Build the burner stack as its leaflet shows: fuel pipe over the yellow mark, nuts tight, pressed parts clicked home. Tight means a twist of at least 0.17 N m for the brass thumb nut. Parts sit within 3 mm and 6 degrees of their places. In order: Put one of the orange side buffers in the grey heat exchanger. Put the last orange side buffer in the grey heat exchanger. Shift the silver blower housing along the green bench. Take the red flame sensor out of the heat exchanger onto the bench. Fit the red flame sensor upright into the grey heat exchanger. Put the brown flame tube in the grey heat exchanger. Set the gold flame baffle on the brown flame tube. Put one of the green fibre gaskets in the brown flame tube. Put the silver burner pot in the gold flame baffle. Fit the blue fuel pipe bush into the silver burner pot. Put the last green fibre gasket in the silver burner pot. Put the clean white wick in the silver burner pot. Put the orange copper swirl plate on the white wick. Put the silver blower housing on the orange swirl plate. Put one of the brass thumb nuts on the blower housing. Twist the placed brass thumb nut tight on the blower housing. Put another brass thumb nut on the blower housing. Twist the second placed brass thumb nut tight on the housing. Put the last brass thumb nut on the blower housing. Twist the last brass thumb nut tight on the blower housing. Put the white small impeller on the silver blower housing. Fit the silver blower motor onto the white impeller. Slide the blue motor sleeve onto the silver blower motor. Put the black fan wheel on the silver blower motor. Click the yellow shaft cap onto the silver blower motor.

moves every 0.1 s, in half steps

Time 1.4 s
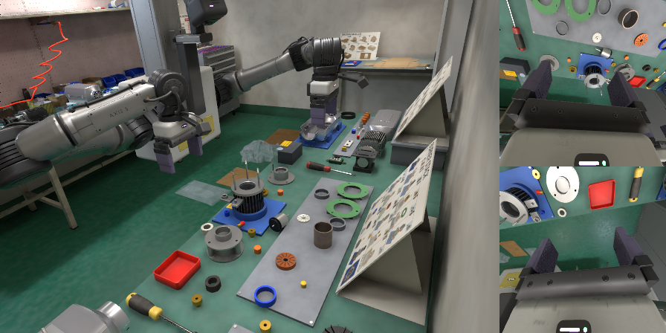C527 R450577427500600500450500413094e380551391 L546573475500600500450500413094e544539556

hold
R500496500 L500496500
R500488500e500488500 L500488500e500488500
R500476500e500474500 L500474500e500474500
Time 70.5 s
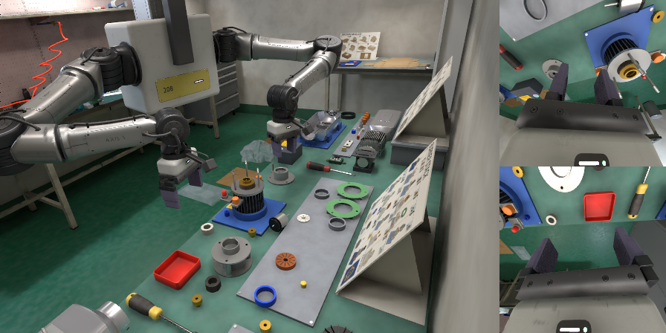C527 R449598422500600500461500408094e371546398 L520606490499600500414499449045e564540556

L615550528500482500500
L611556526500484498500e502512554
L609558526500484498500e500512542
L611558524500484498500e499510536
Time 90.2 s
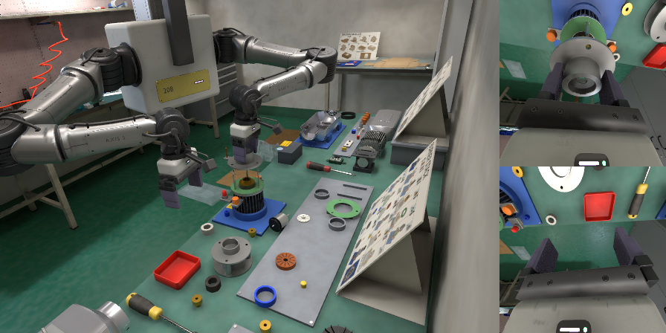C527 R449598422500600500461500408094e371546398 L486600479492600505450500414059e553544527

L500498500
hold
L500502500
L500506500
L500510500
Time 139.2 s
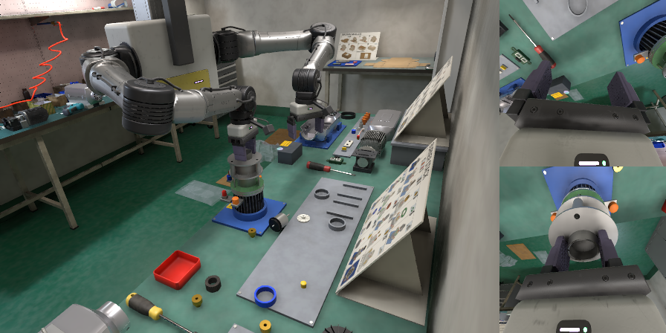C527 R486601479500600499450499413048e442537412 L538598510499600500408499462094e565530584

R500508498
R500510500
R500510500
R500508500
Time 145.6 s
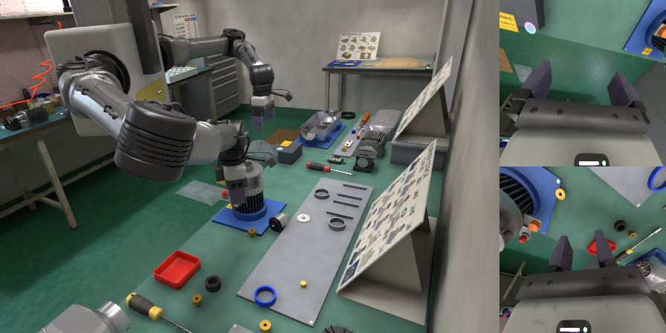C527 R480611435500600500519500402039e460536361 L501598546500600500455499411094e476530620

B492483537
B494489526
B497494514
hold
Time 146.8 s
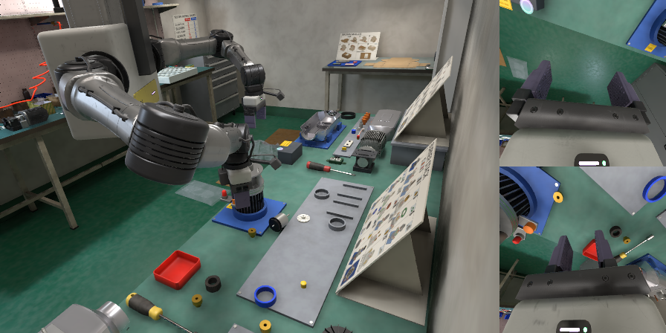C527 R483613431500600500524500403039e465537358 L496598549500600500460500408094e463530620

R521538405500510500500
R524544393500512500500
R524544391500512500500e436500460
R524544391500512500500e445498468
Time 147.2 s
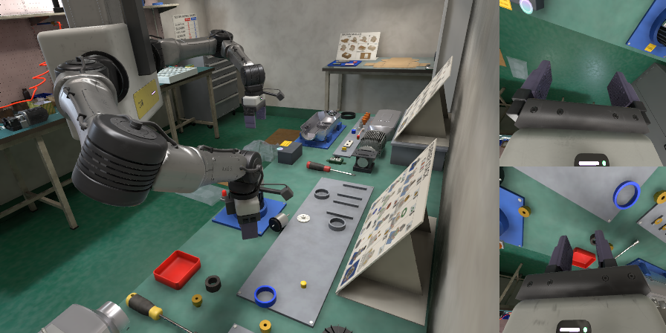C527 R487622409500600500516500401039e451538348 L495598549500600500460500408094e463530620

R526544389500512498500e451498474
R526546387500512500500
R524544389500512500500
R524542395498512500500
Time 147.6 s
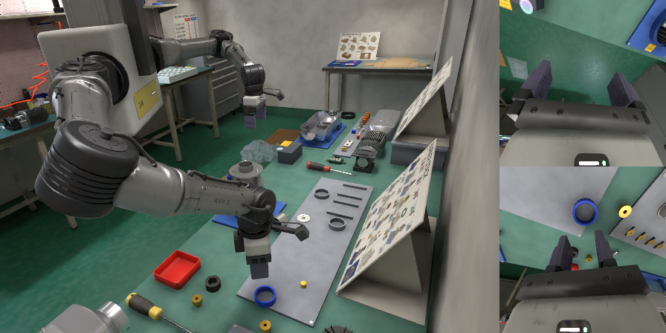C527 R493632386500600500507500400039e442538344 L495598549500600500460500408094e463530620

R522540401498510500500
R519534415500508498500
R515528431500508498500
R512520452e504500502
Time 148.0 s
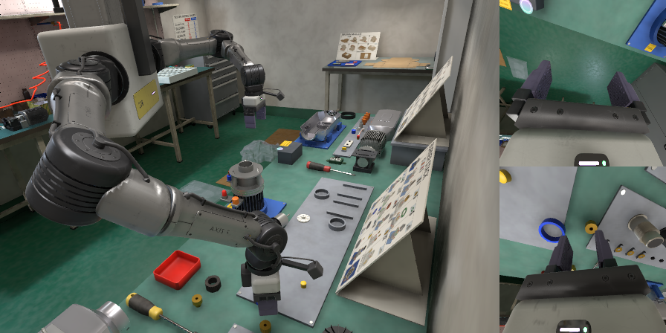C527 R496638369500600500501500400039e439540343 L495598549500600500460500408094e463530620

R509512468500504500500
R505504484
R500502494
hold
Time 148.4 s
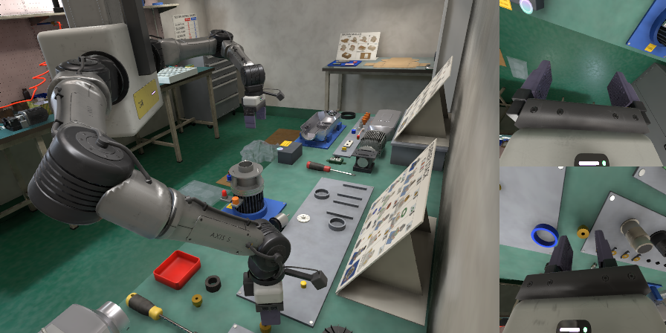C527 R497640366500600500500500400039e440540343 L495598549500600500460500408094e463530620

hold
R500520502
R500542504
R500550504
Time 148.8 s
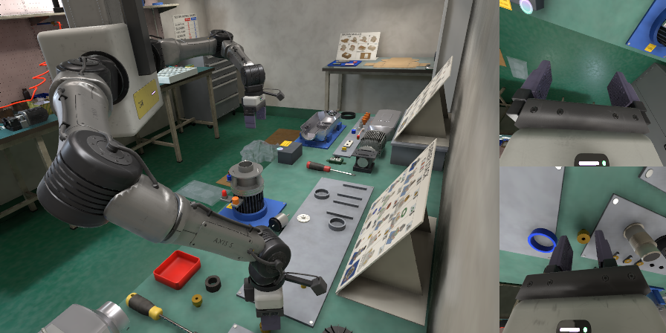C527 R497645367500600500500500400039e442542344 L495598549500600500460500408094e463530620

R500542504
R500536500
R500530500
R500518500
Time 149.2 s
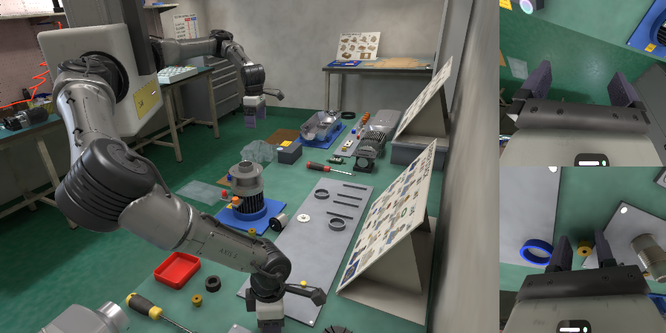C527 R497652367500600500500500400039e445546346 L495598549500600500460500408094e463530620

hold
hold
R500498500500500500461
R500500500
hold
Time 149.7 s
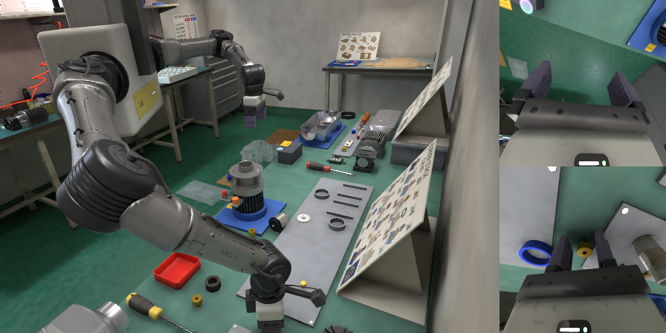C527 R497652367500600500500500400039e445546347 L495598549500600500460500408094e463530620

hold
hold
hold
hold
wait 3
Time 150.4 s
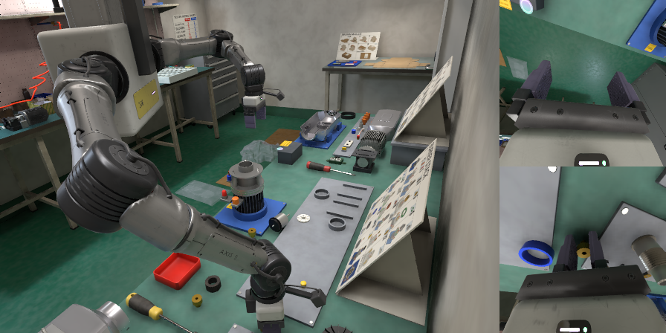C527 R497652367500600500500500400022e445546347 L495598549500600500460500408094e463530620

R500476504
R501452516
R502436548
R501436584e510472500
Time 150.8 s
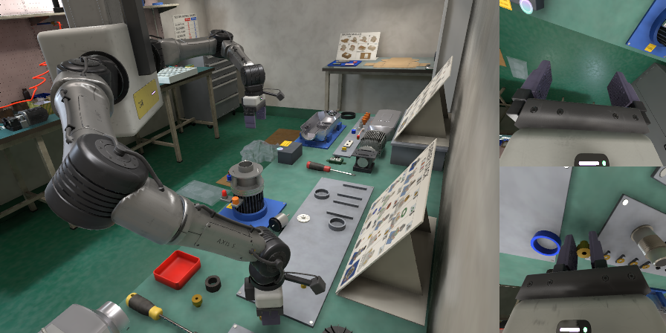C527 R497644371500600500500500400022e443543345 L495598549500600500460500408094e463530620

R500440612
R500444620
R500446620
R502446620
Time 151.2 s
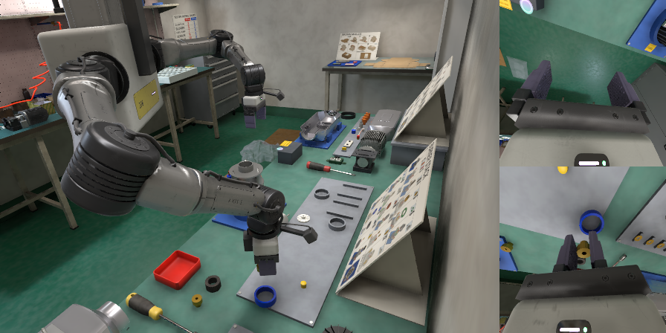C527 R497632395500600500500500400022e449540348 L495598549500600500460500408094e463530620

R502446620e559490536
R500446620e568488546
R500446620
R500448620
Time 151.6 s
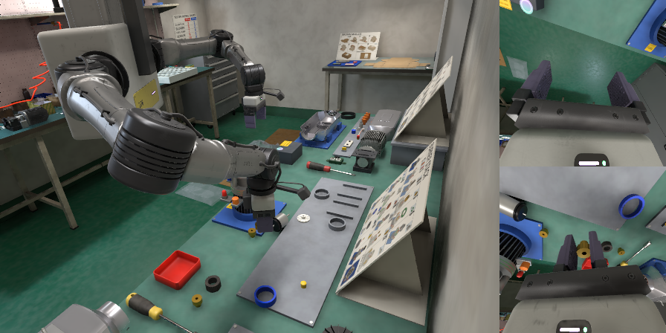C527 R497621419500600500500500400022e462538356 L496598549500600500460500408094e463530620

R500446620
R500446620e575486575
R500446620
R502448618
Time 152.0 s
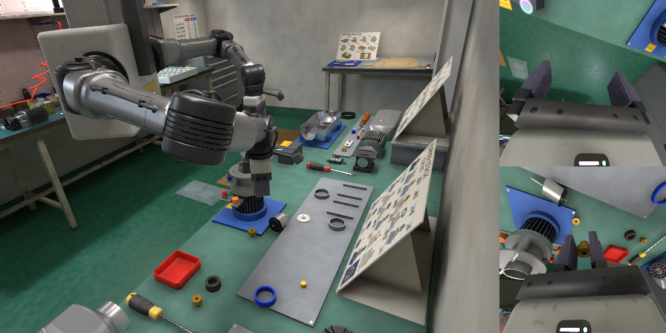C527 R497610444500600500500500400022e477535371 L496598549500600500460500408094e463530620

R500448618
R500452614500500500500e557484594
R500464602e547486588
R501482582e535494573
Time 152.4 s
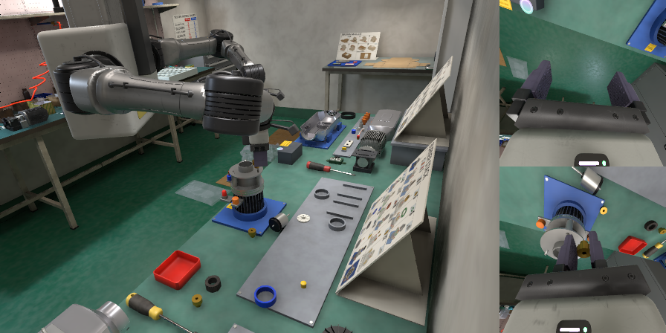C527 R498600467500600500500500400022e489533389 L496598549500600500460500408094e463530620

R500508548e520506547
R501522518
R500518502
hold
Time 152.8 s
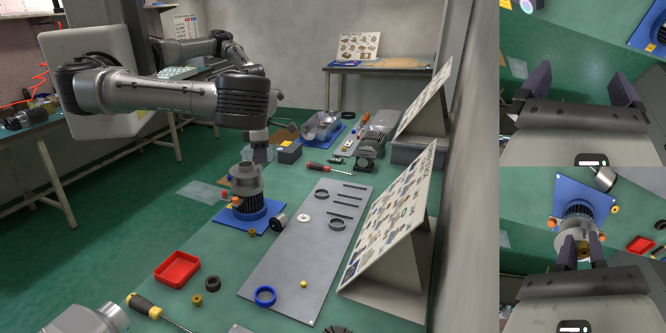C527 R498603474500600500500500400022e491534396 L495598549500600500460500408094e463530620

hold
hold
hold
R502504498
R504508498
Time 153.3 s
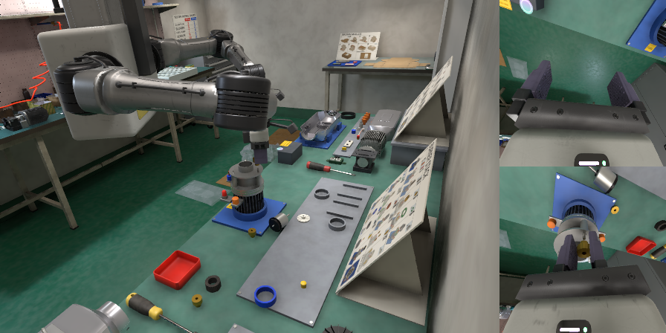C527 R498604474500600500500500400022e491535396 L495598549500600500460500408094e463530620

R502510498
R500510498
R500510500
R500510500
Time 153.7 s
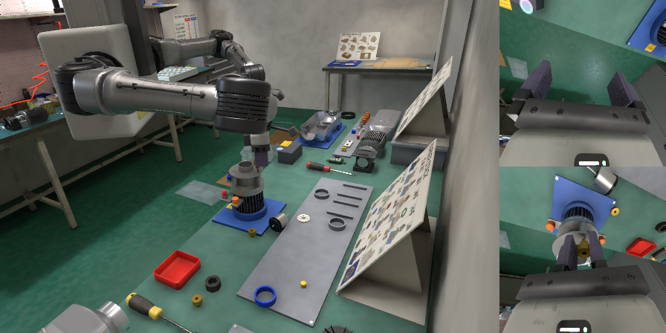C527 R498606473500600500500500400022e491536396 L495598549500600500460500408094e463530620

R500508500
R500508500
R500510500
R500510500
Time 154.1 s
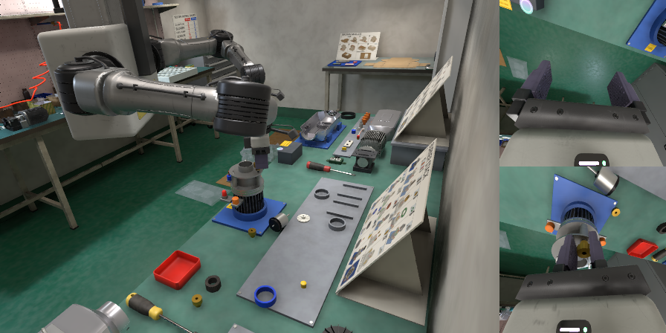C527 R498608473500600500500500400022e491537396 L495598549500600500460500408094e463530620

R500508500
R500508500
hold
hold
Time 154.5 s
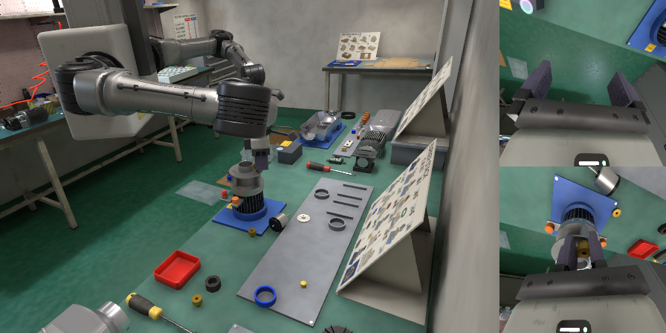C527 R498609474500600500500500400022e491538396 L495598549500600500460500408094e463530620

R500504494500538500500
R498502492500576500500
R496502490500596500500e494512488
R494502490500598500500
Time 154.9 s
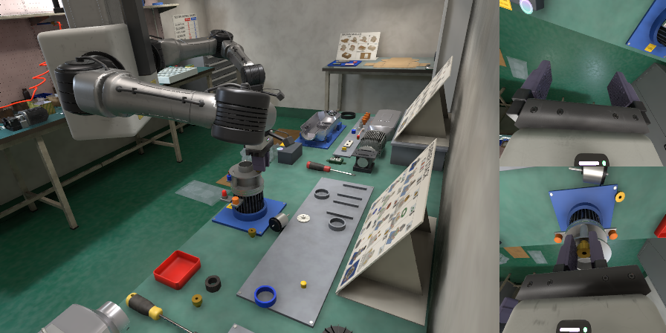C527 R498609472500600500451500413022e490540394 L496598549500600500460500408094e463530620

R492502490500598500500
R492502492500596500500
R490502494500596500500e492520488
R490502496500590500510e494516492
